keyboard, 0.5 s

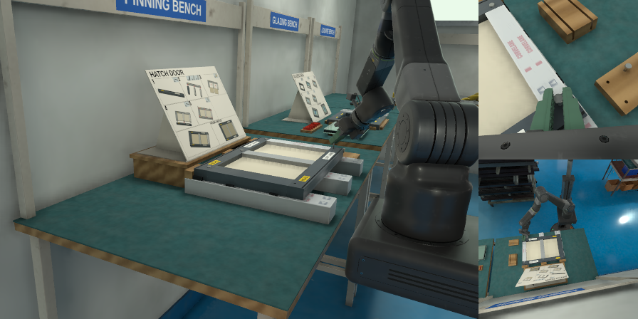R 353 310 1377, -41 69 60, 83 0 56, 10. Base. Camera 1202, 1 28 96, 100 -4 0

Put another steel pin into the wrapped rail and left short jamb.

> f14 x10
